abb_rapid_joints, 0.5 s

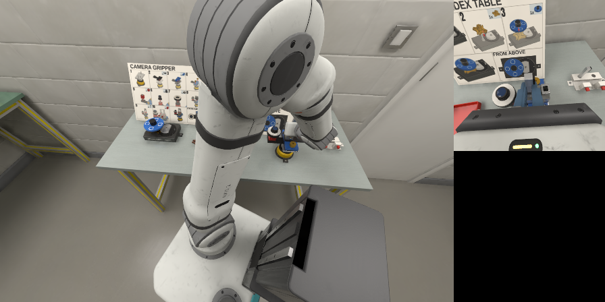R joints 121 7 132 -94 -40 55, -54 -468 179, 31 -73 -61, -92 -39 0, 9. Torso joints 407. Base. Head -62 52. Camera -41 84 632, 29 -55 -79, -88 -47 0
MoveAbsJ [120.8,6.8,132.3,-93.7,-39.6,55.3], vmax, fine, tool0;
g_MoveTo 8.9;
Set_torso [407.2];
Set_base [0.0,0.0,0.0];
Set_head [-62.1,51.9];

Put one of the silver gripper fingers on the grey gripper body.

g_MoveTo 21.9;
Set_base [0.1,0.0,0.0];
